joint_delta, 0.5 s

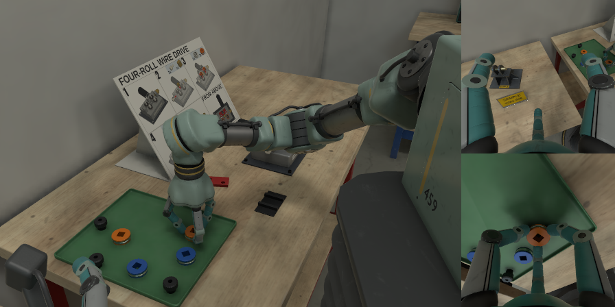R joints 29 45 -30 108 106 -136 -85, 430 -328 24, 0 0 -100, -99 14 1, 34, tips 0 -24 145, 22 12 145, -23 13 146. L joints 57 58 -49 137 -148 69 -47, 503 146 304, 69 -54 -47, -42 -84 35, 142, tips 0 82 147, 71 -41 147, -71 -41 147. Torso joints 456. Base. Camera 319 345 624, 4 -86 -51, -100 -5 0

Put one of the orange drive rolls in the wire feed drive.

R493658543680544537682485t500512495i485491494m517491492 L499500500502498500501500 B500500500
